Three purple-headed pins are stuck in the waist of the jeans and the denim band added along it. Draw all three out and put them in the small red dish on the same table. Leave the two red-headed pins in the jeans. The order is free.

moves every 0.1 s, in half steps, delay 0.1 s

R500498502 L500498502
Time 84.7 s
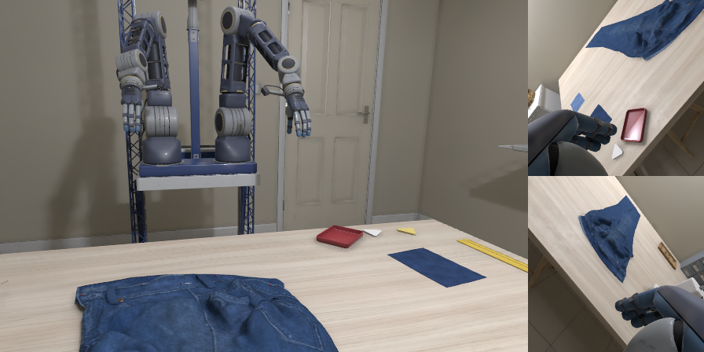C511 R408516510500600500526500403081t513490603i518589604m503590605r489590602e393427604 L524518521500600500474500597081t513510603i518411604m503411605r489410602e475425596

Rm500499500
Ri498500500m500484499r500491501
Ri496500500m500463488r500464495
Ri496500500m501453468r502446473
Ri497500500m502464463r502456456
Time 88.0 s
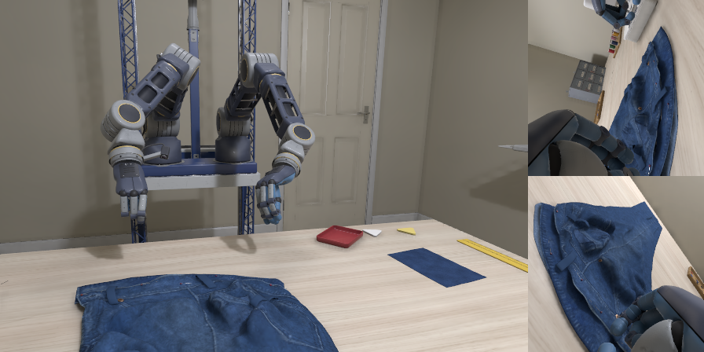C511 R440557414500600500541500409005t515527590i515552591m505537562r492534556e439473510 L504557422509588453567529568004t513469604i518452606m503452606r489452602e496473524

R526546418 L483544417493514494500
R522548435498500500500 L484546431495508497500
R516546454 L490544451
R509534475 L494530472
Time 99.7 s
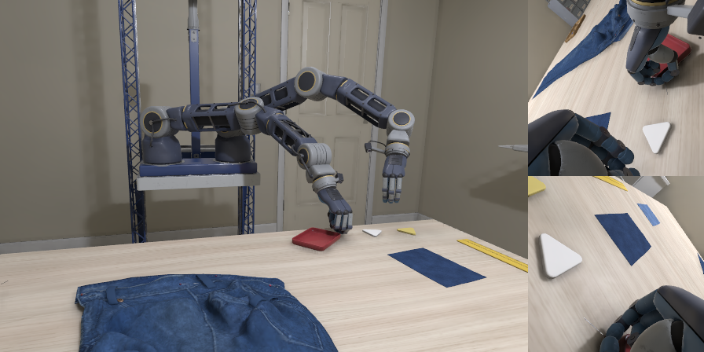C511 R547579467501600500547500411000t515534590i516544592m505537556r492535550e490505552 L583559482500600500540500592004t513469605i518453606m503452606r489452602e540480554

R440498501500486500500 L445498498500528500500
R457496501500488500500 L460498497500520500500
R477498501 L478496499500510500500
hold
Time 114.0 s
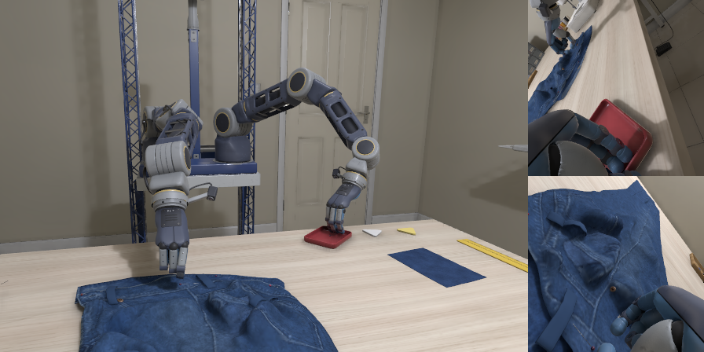C511 R463573396500600500525500403005t515527591i515552592m505536562r492534555e441511500 L548577472500600500571500570009t513472605i517450605m503451604r490454602e534483544

L492442492i500499500m500499500r500495500
L473444465494500499500m500499501
L454460437486500497500i500501500
L442478420480500498500t500499500i500501500
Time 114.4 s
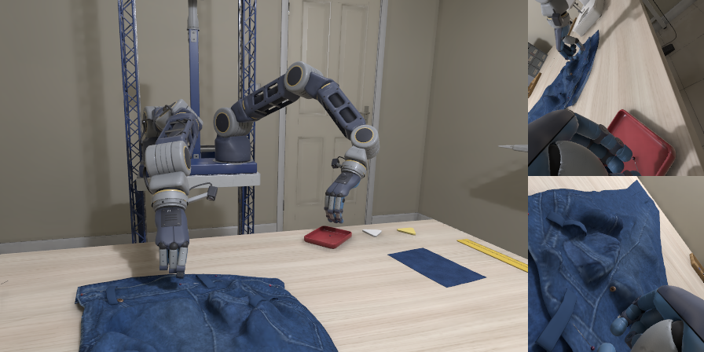C511 R463573396500600500525500403005t515527591i515552592m505536562r492534555e441511500 L545568468500600498571501570010t513472605i518449605m503451605r490451602e531478544

L439492415476498497500
L435498412476498497500
L437498413476498497500
L437498413474500496500
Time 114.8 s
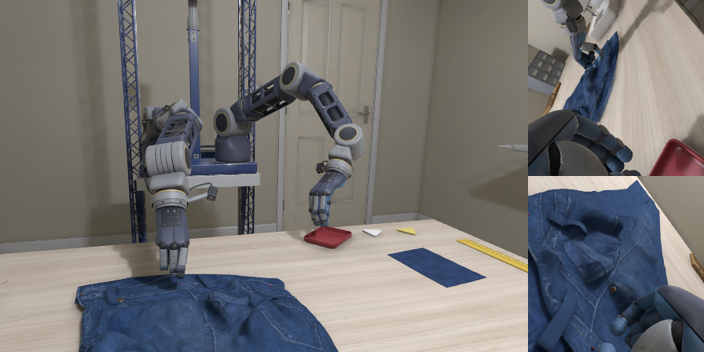C511 R463573396500600500525500403005t515527591i515552592m505536562r492534555e441511500 L533565449502598483571511570009t513471605i518450605m503450605r490449603e527480539

L437498415474500496500
L437498415476498497500
R499498504 L437498413476498497500
L437498413474498496500
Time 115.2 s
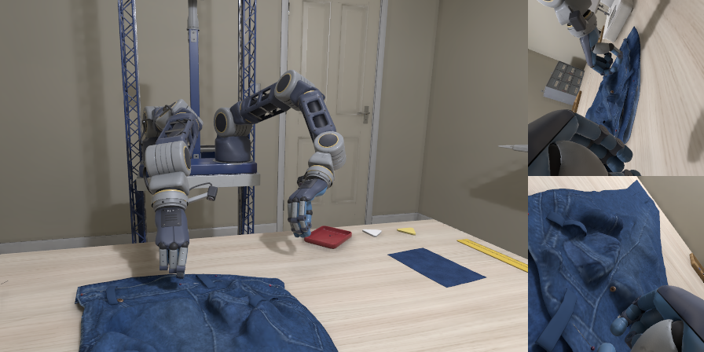C511 R463573396500600500525500403005t515527591i515552592m505536562r492534555e441511500 L519565429505594465571521568008t513471605i518450605m503450605r490449603e523488531

L439500415476498497500
L442508420480498498500
L446518427484500499500
L459526442490500498500
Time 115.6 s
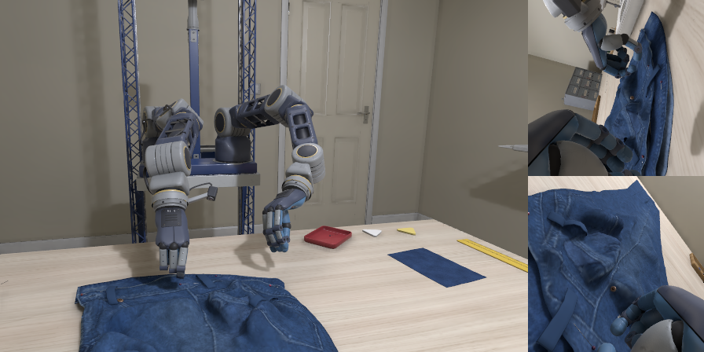C511 R463573397500600500525500403005t515527591i515552592m505536562r492534555e442510500 L506566410507587451570531564008t513471605i518450605m503450605r490449603e515501522

L474528462
L485516482
hold
hold
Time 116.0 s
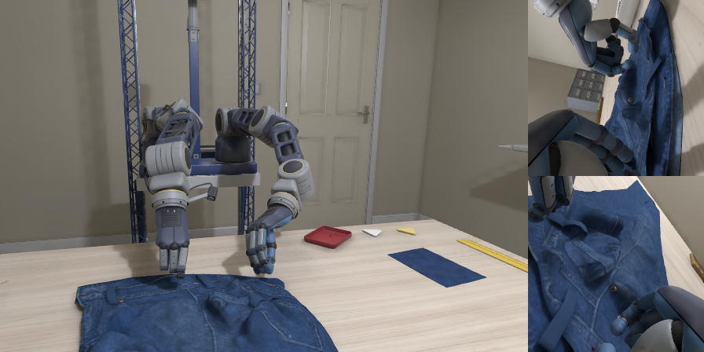C511 R463573397500600500525500403005t515527591i515552592m505536562r492534555e442510500 L500571401508585447571533563008t513471605i518450605m503450605r490449603e504514516

hold
hold
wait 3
R500510502 L500506502
R498522502 L500518502
